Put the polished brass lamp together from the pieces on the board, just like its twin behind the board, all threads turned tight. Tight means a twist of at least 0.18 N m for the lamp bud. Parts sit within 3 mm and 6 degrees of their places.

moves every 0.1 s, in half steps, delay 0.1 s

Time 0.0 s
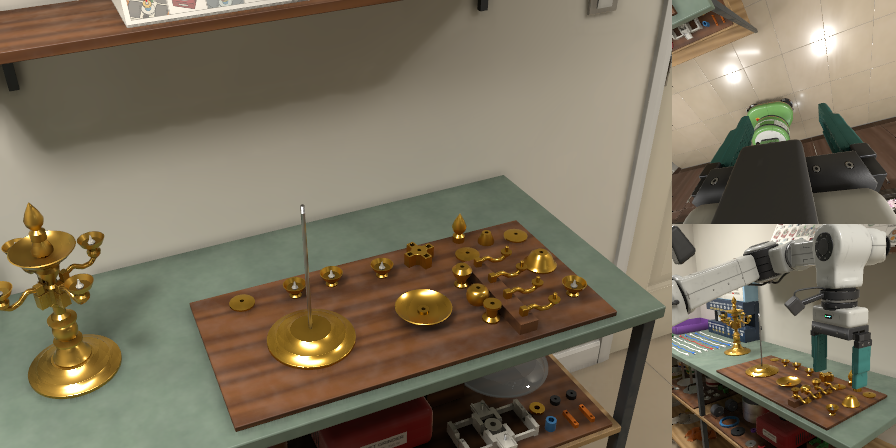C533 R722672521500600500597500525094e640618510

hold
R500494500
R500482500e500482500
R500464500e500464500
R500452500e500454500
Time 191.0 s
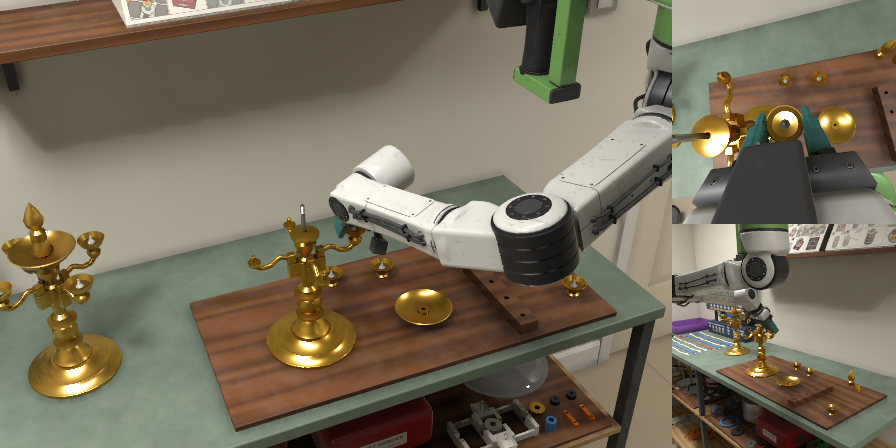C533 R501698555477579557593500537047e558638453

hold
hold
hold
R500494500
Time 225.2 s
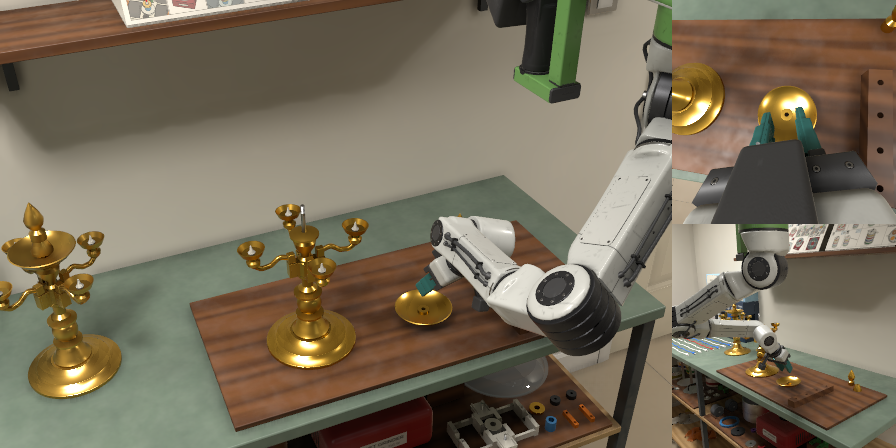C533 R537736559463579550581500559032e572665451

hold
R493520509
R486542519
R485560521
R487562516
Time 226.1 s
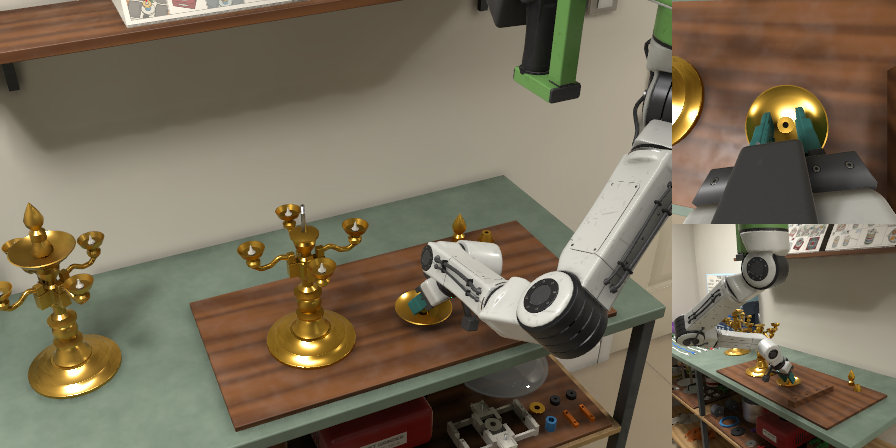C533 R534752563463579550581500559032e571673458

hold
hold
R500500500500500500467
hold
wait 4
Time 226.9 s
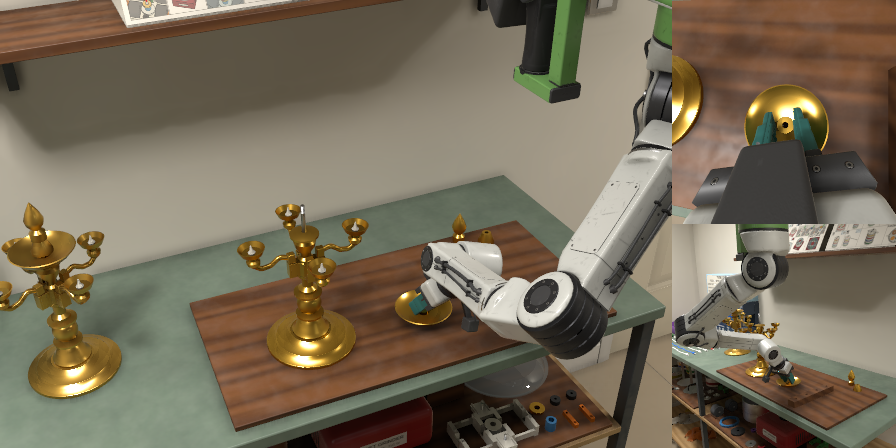C533 R534752563463579549581500559023e571673458

hold
hold
R500488500
R500468500
R500436500
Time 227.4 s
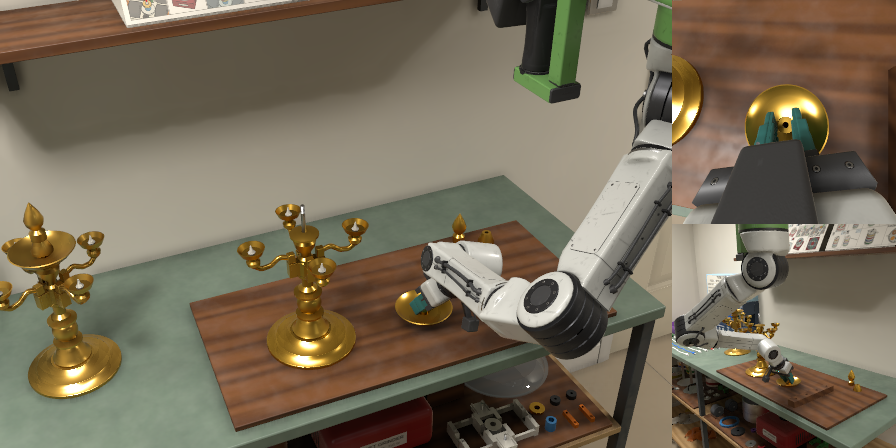C533 R534750563463579550581500559023e571672458

R499406498
R497384499500502500500
R496378500500506500500
R493376499502508499500
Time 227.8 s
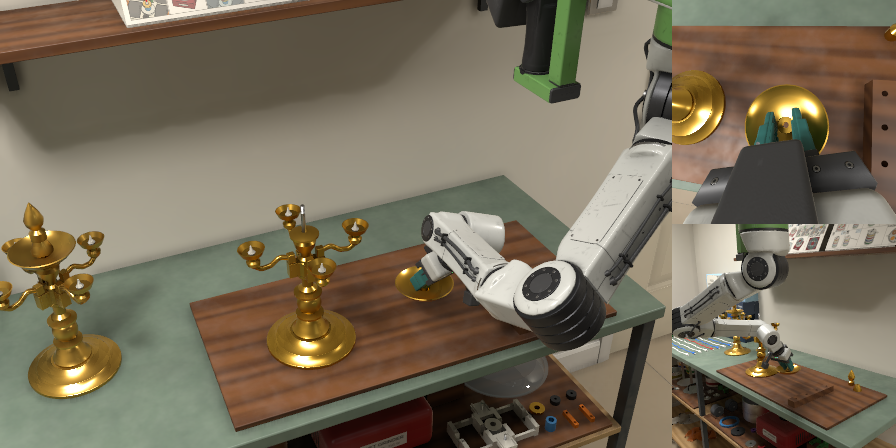C533 R533730563464579550581500559023e566660453

R492376497502508499500
R484378494500508500500
R471382493500508500500e476398489
R453390487500508500500e484396487
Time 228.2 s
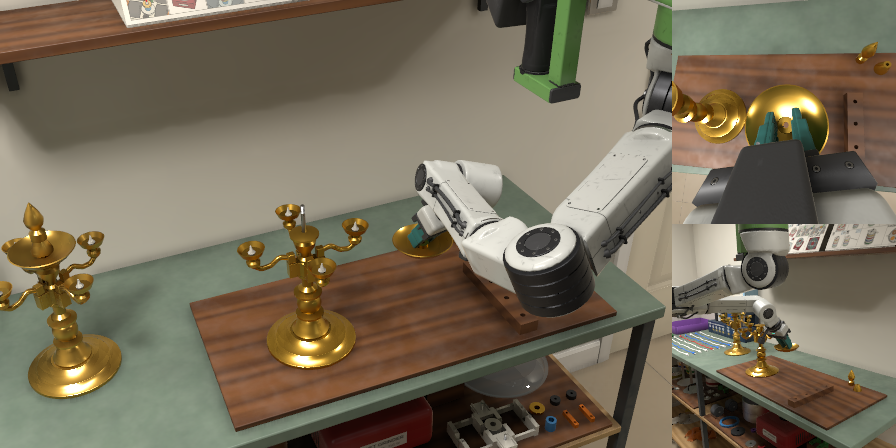C533 R531704561467579552584500554023e561640450

R436398481501508502500
R418410476503508501500
R408424471502508499500
R401434470500508500500
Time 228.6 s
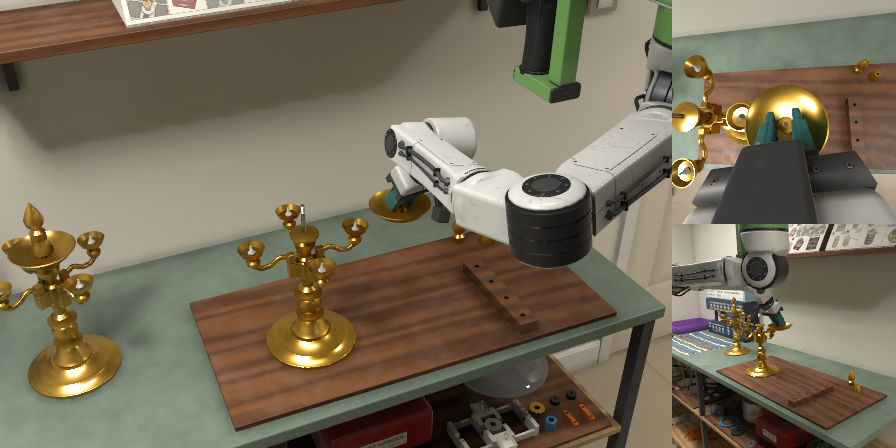C533 R516684557471579554587500548023e560625448

R398440469501508502500
R395444468501508502500
R395446468501508502500e476502525
R404454473501510502500e475500528
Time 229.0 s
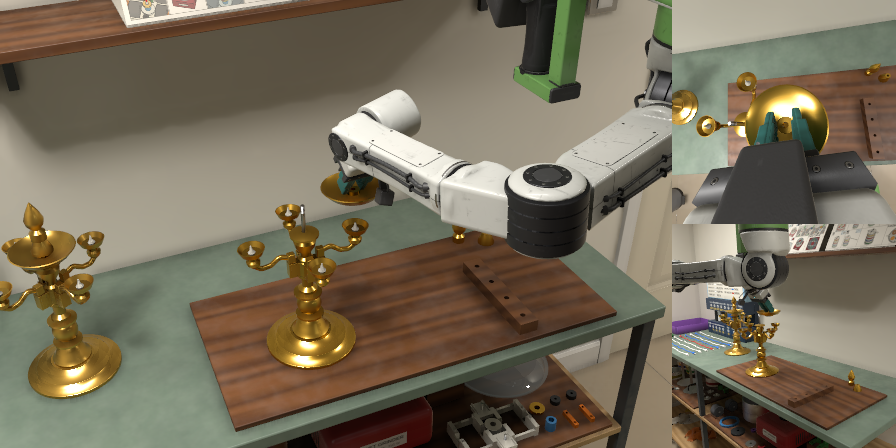C533 R494671551474579555590499543023e557626452

R419466478501510502500e472500531
R441480484500508500500
R465490489
R485498495
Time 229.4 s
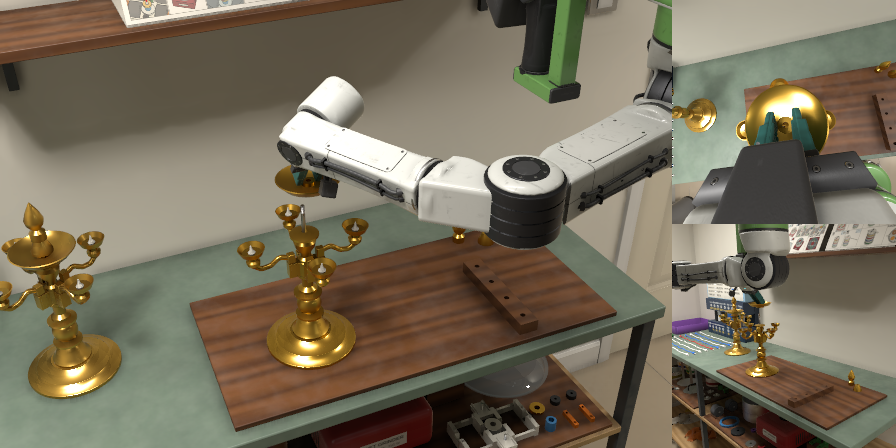C533 R479665546478579557593499537023e552626457

hold
hold
hold
hold
hold
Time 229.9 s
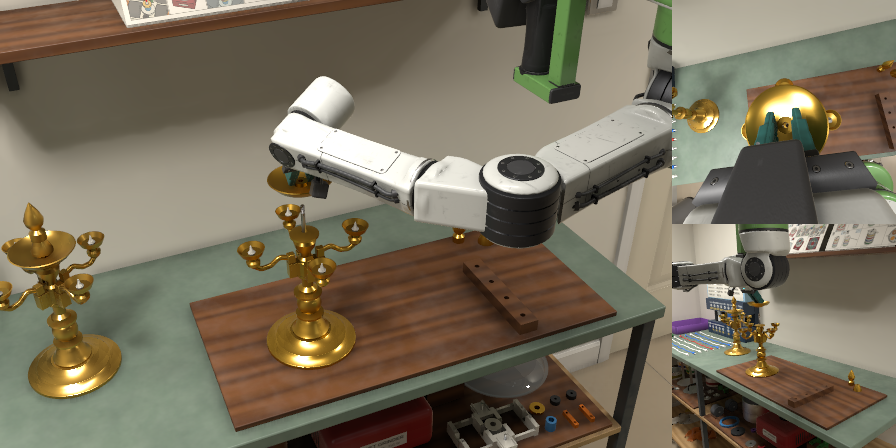C533 R478666546478579557593500537023e552627457

R500498500500502500500
hold
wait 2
R502500499
R502504499
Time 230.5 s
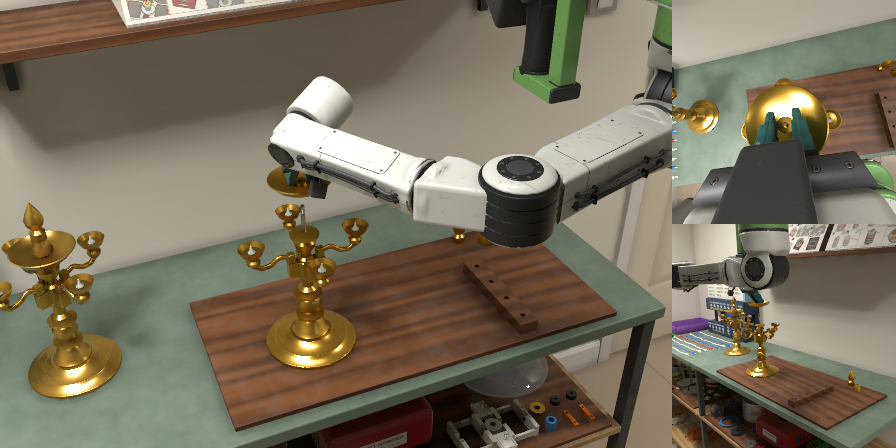C533 R478666546478579557593500536023e552627458

R501508497
R499510498
R500510500
R500510500
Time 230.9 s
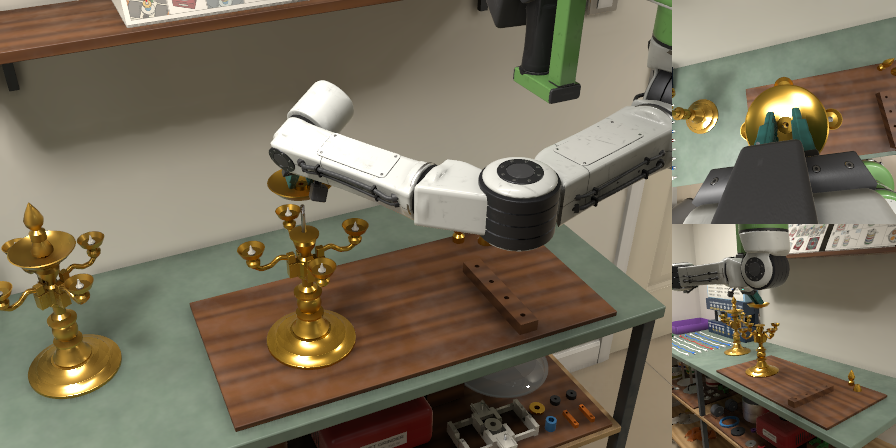C533 R478668546478579557593500536023e552628457

R502510499
R502510499
R500510500
R500510500
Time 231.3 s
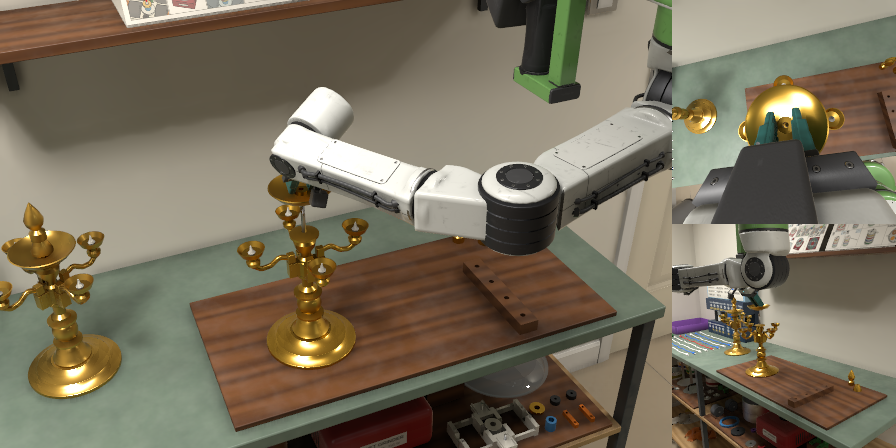C533 R478670546478579557593500536023e552630458

R500510500
R502510499
R502510499
R502510499
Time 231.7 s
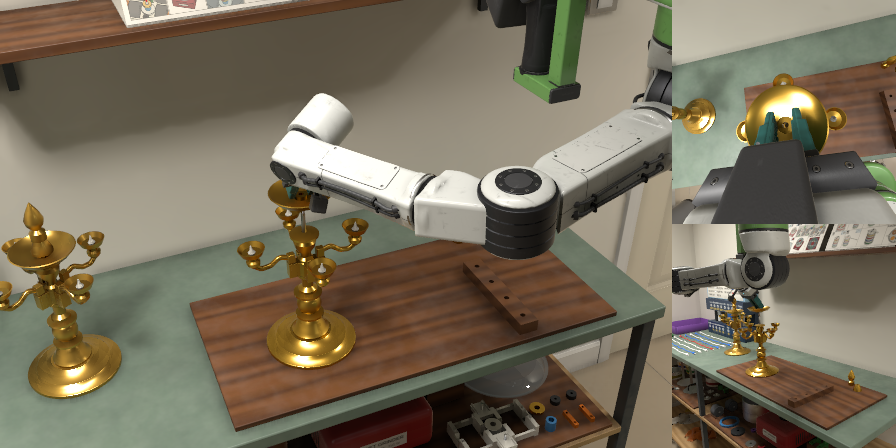C533 R478673546478579557593500536023e552632458

R500510500
R500510500e500498500
R500508500
R499508498
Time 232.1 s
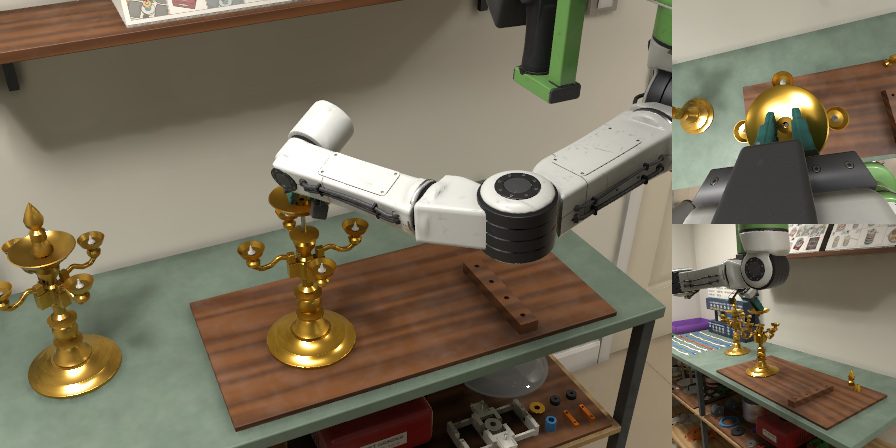C533 R478675546478579557593500536023e552632458

R501510497
R502510499
R502510499
R500508500
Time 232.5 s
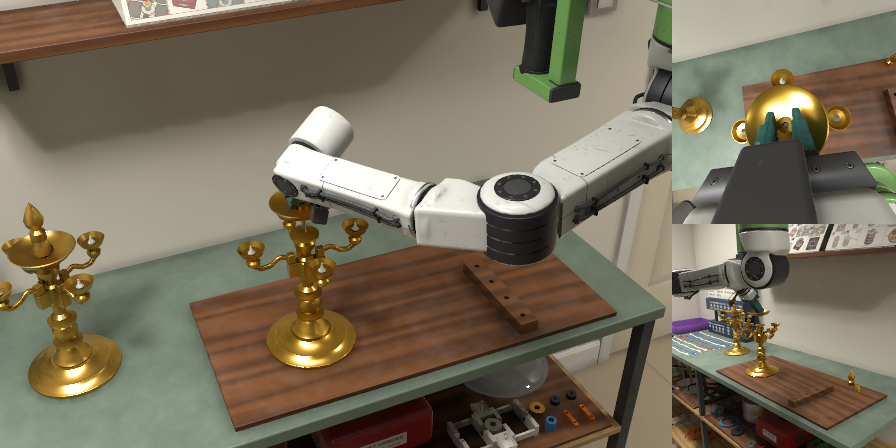C533 R478678546478579557593500536023e553634458

hold
hold
R499500503
R497498503
R496498502
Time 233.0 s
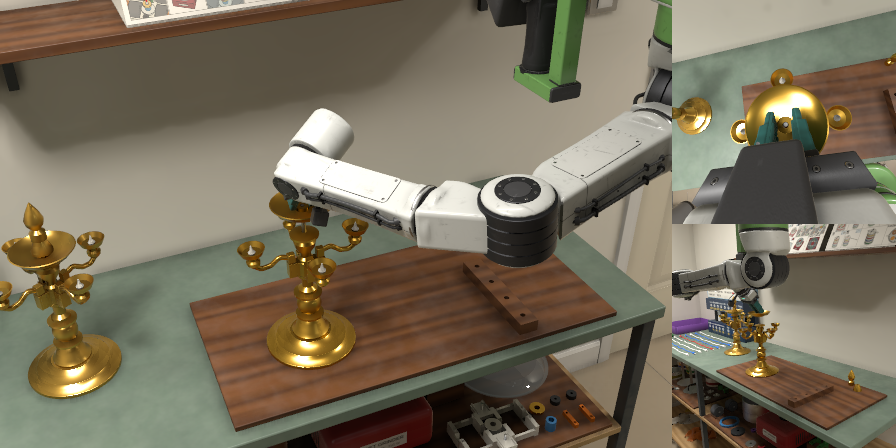C533 R478678546478579557593500536023e552634458

R498500496
R500500496
R504500494
R506500498
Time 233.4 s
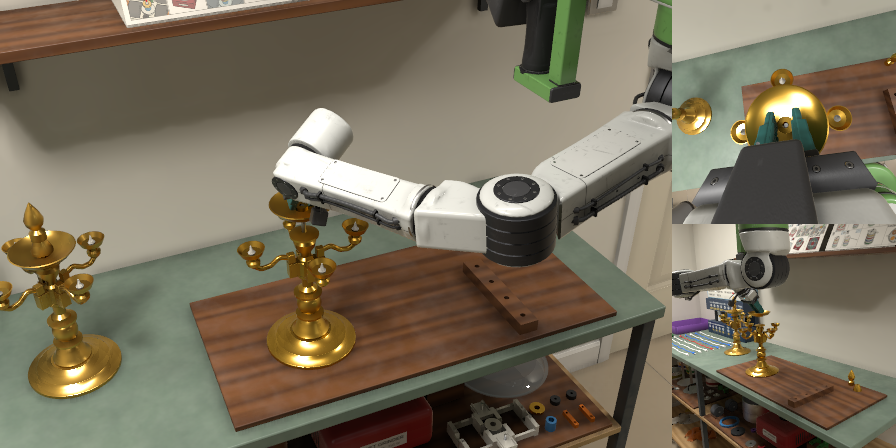C533 R478678546478579558593499536023e553634458

R505500502
R502500504
R497500503
R498502501
